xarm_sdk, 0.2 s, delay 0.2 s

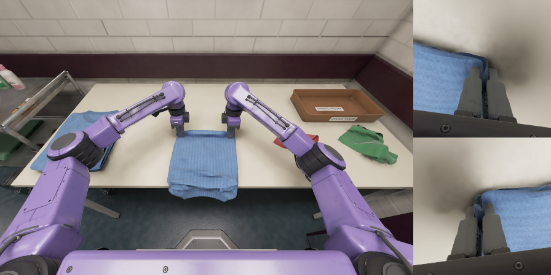R 562 -109 26, -10 0 -99, -99 -1 10, 10. L 567 120 26, -10 0 -99, 99 1 -10, 9. Base. Head 0 52. Camera 126 0 556, 62 0 -78, 0 -100 0
right.set_servo_cartesian([562.1, -108.7, 26.1, 174.0, -0.1, -89.5])
right.set_gripper_position(88)
left.set_servo_cartesian([567.4, 119.7, 26.5, -174.2, 0.1, 90.4])
left.set_gripper_position(84)
base.move(0.0, 0.0, 0.0)
head.move(0.0, 51.7)

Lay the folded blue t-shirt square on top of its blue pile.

right.set_servo_cartesian([539.8, -109.7, 68.3, 178.1, 0.0, -89.7])
right.set_gripper_position(49)
left.set_servo_cartesian([544.2, 119.7, 68.0, -178.3, 0.0, 90.4])
left.set_gripper_position(47)
base.move(0.1, 0.0, 0.0)
head.move(0.1, 51.7)
